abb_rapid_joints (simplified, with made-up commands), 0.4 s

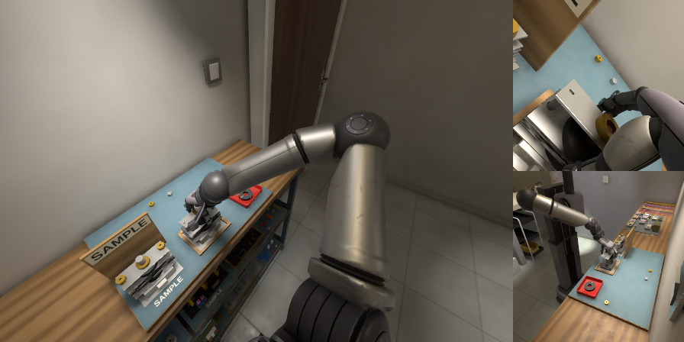R joints 147 53 25 126 71 38 -115, 469 -159 104, -1 1 -100, 98 19 -1, 63, tips 12 1 105, 20 77 105, 5 77 105, -8 34 53. Torso joints 764. Base. Camera 111 -59 583, 54 -51 -67, -69 -73 0
MoveAbsJ [146.7,52.6,25.0,126.4,70.8,37.9,-114.9], v10, fine, tool0;
g_MoveTo 63.2;
Set_thumb [12.3,1.3,104.7];
Set_index [20.2,76.8,105.2];
Set_middle [5.2,77.4,105.3];
Set_ring [-8.4,34.2,52.8];
Set_torso [763.6];
Set_base [0.0,0.0,0.0];

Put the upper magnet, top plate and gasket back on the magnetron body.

MoveAbsJ [150.6,52.5,25.2,126.2,77.2,39.2,-119.4], v50, fine, tool0;
g_MoveTo 42.0;
Set_thumb [12.3,12.3,104.7];
Set_index [20.2,64.5,105.2];
Set_middle [5.2,65.1,105.3];
Set_ring [-8.4,34.0,55.7];
Set_base [-0.2,0.1,0.0];
